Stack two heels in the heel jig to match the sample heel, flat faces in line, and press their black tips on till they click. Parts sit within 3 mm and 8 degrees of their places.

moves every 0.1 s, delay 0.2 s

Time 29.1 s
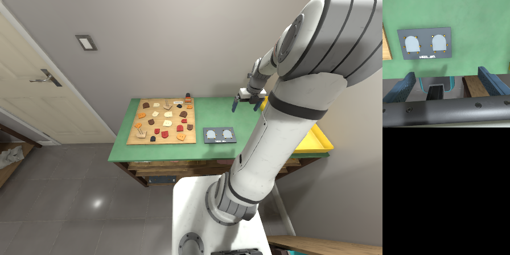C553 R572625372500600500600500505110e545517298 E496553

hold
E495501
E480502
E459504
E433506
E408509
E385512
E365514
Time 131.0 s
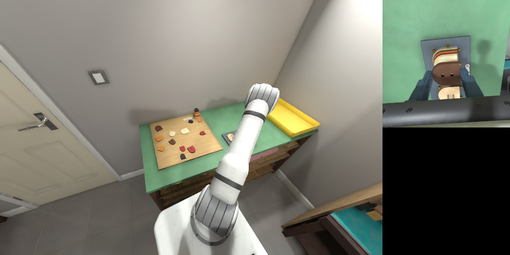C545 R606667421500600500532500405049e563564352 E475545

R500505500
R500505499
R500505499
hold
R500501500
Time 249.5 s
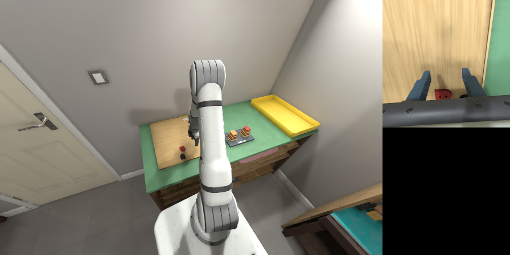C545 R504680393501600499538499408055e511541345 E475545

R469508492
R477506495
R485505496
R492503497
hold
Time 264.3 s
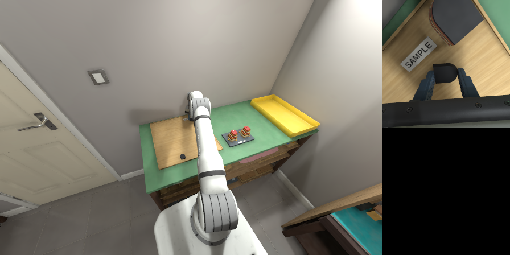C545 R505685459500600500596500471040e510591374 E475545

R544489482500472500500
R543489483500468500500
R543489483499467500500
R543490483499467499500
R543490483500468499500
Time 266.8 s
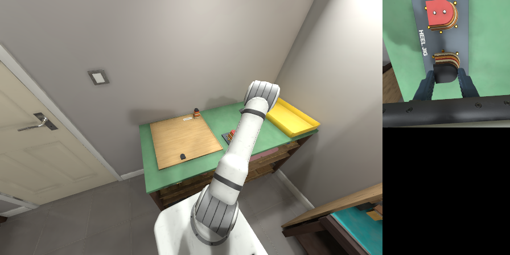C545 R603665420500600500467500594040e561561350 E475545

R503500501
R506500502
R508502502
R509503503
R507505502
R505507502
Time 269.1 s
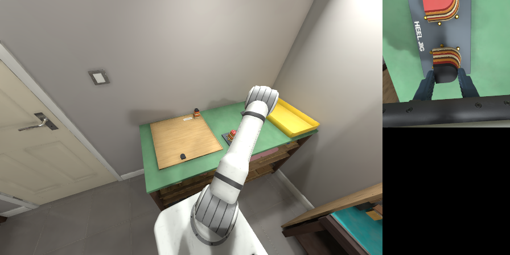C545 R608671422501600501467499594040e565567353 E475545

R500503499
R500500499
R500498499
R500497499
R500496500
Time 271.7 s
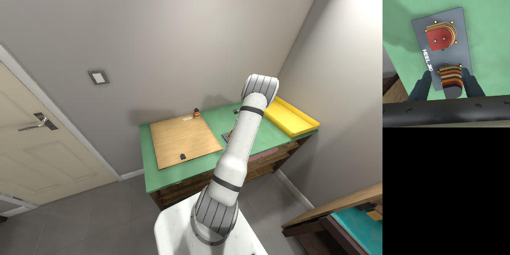C545 R591664414501600500486500599052e555552347 E475545

R462501484500534500500
R462502484500534501500
R462503484500534501500
R462504484499534501500
R462504484499534500500
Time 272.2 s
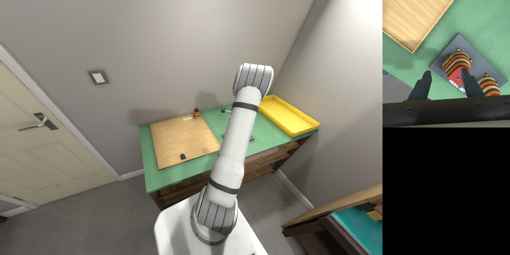C545 R570665406501600501547499588052e544543342 E475545

R462505484500534500500
R462506484500534501500
R463507484500534501500
R463507485500534500500
R462507485500534500500
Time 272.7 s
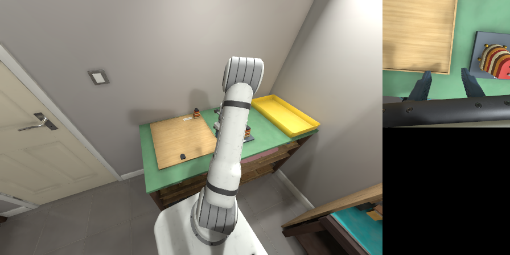C545 R549668397501600500590499544052e534538340 E475545

R462508484500534501500
R463508484500534501500
R463509484500534501500
R463509485500534501500
R463509484500534501500
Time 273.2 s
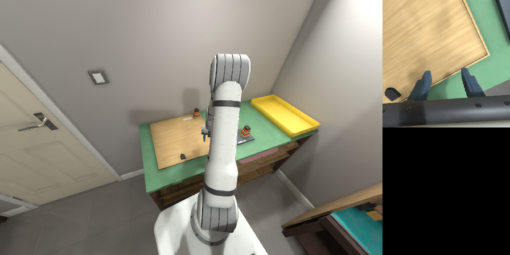C545 R529672389501600500598499482052e524536338 E475545

R463509484500534500500
R462509484500534500500
R462510484500533501500
R461511484500529501500
R460511483500524501500
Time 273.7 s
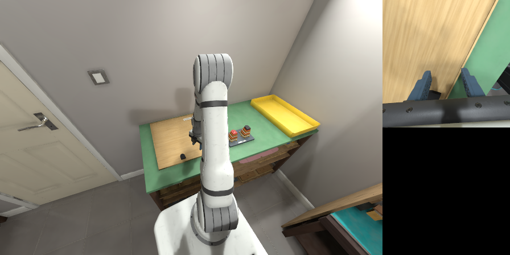C545 R509677381501600500569499427052e512536338 E475545

R464510485500516501500
R472510488500508501500
R481508492
R488505495
R495502497500500500500
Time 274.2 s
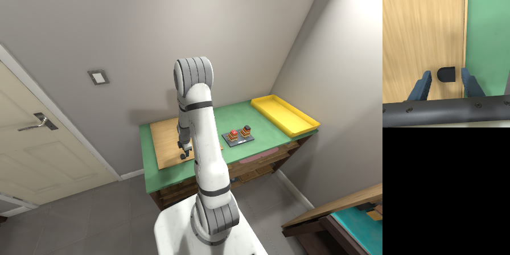C545 R490683373500600500537500407052e500538339 E475545

hold
R500500500
hold
R499501500
R498506500
R497512500
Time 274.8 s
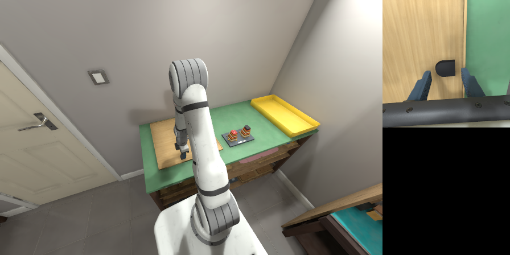C545 R486684372500600500537500407052e497539339 E475545

R497515501500501500500
R498514500
R500510500
R500506500
hold
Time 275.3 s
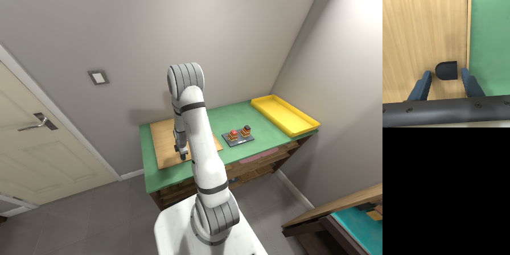C545 R485690372500600500536500407052e495544343 E475545

R500503500500500500479
hold
hold
hold
hold
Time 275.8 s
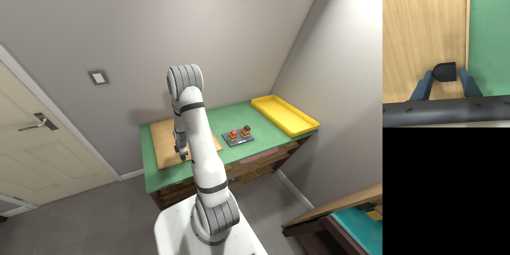C545 R485691372501600498536498407042e494545345 E475545

hold
R500496501
R501489502
R508483503
R517481506
R530483513
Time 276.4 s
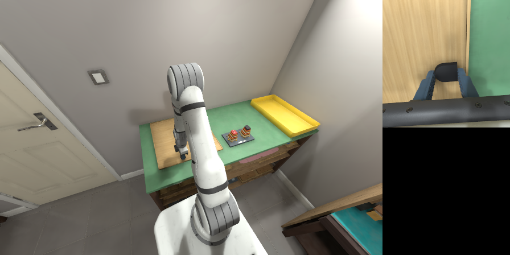C545 R485689372500600500536500407039e495543342 E475545

R541485518
R548487520
R550487521
R550487522
R551487522500501499500
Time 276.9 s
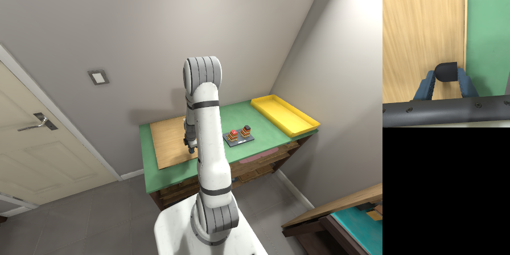C545 R502681379499600499536500407039e508538340 E475545

R551487522
R551487521
R551487521
R550487522
R550487522500501500500
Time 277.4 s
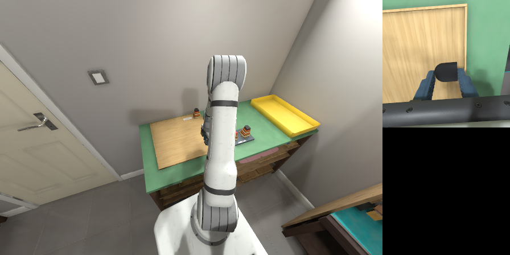C545 R530674390499600499535500406039e525537340 E475545

R550487522
R551487522
R550488521500501499500
R548489520
R545492519
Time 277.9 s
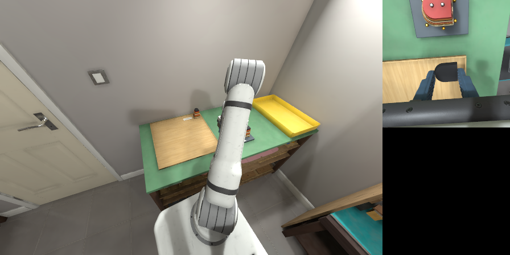C545 R557667402499600499534500406039e538540341 E475545

R539497516
R531501513
R521502509
R513503506
hold
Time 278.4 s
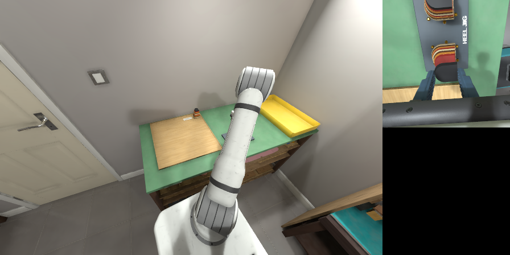C545 R579664411499600499534499406039e549547345 E475545

R502501501
R500499500
hold
hold
hold
R497500499
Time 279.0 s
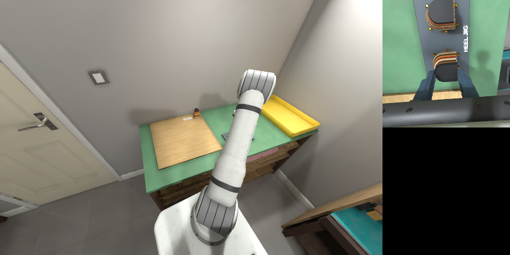C545 R583664412500600499534499406039e551549346 E475545

R495501498
R492501497
R492503497
R493504497
R495506498
R498506499
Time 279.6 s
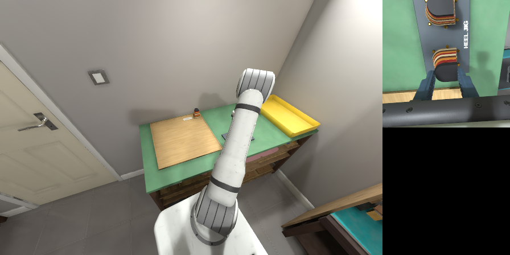C545 R580665411500600499534499406039e549549346 E475545

R499506500
R500506500
R500505500
R500504500
R500504500
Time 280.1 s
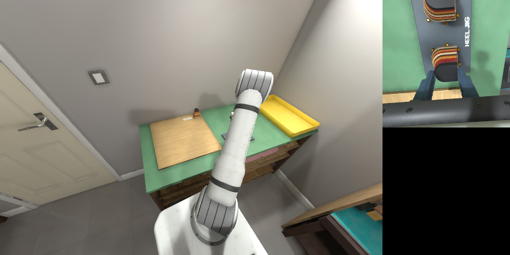C545 R578668411500600499534499406039e549550347 E475545

hold
hold
R500505500
R500508500
R500511500
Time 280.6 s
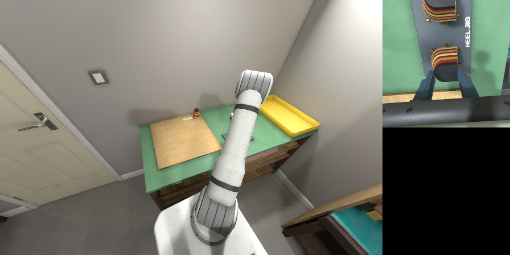C545 R579670411500600499534499406039e549550347 E475545

R500513499
R500513500
R500512500
R500509499
R500505499
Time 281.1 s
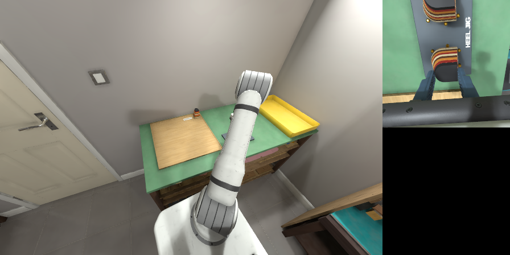C545 R579670412500600500534500406039e550551349 E475545

R500502499
R500498500
R500496500
R500495500
hold
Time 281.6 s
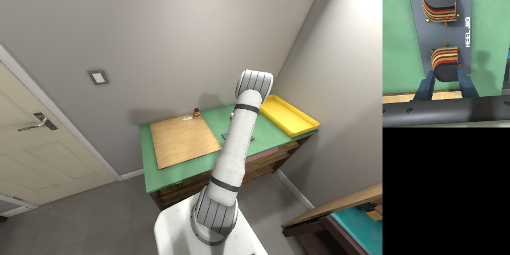C545 R579670411500600499534499406039e550550347 E475545

hold
hold
R500501500
R500502500
R500502500
R500501500501500500520
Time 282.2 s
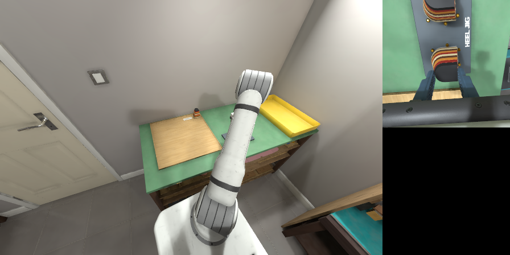C545 R579669411500600499534499406039e549550347 E475545

hold
R500500499500500500500
hold
R500499500500500500540
R500494500500500500540
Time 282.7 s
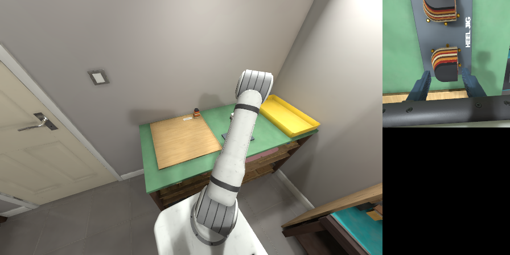C545 R579670411500600500534500406059e550550347 E475545

R500487500500500500540
R500478500500500500533
R500470500
R500465500
R500464500
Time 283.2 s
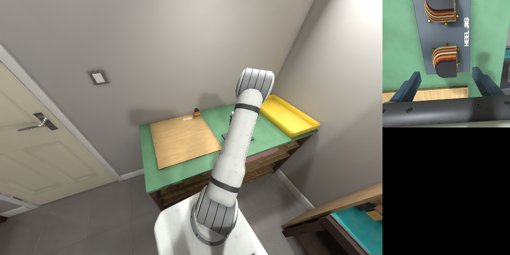C545 R579665411500600500534500406095e549548345 E475545

R500469499
R500476499
R500483500
R500489501
R500494500
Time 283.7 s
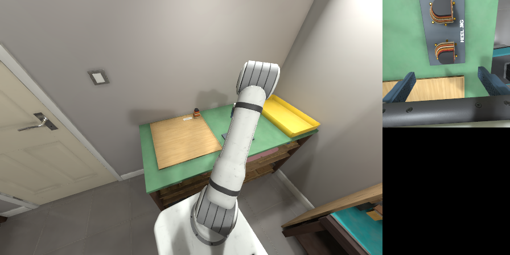C545 R579648411500600500534500406110e546541339 E475545

hold
hold
hold
hold
hold
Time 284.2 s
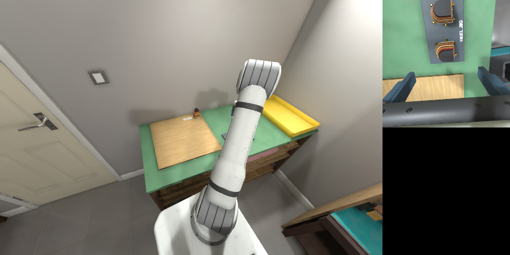C545 R579645411500600500534500406110e545540338 E475545

hold
hold
hold
hold
hold
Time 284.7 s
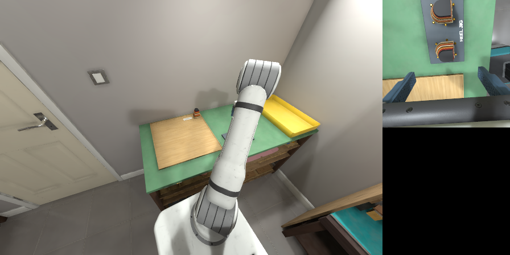C545 R579645411500600500534500406110e545540338 E475545

done
